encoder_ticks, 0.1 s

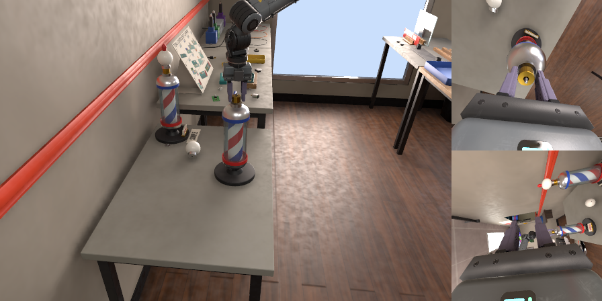R joints 21 40 -86 116 30 -2 -64, 362 61 526, 59 81 0, 0 0 -100, 34. L joints 9 61 -5 47 -73 -24 149, 320 698 341, 0 0 -100, -98 -20 0, 37. Torso joints 766. Base. Camera 252 1806 822, 8 -84 -54, -100 -10 0
2287,2498,1069,3369,2387,2029,1322,34,2148,2743,1994,2588,1214,1775,3741,37,766,0,0,2048

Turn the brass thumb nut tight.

2286,2498,1069,3369,2387,2029,1322,34,2160,2763,1933,2595,1228,1818,3507,27,766,0,0,2048
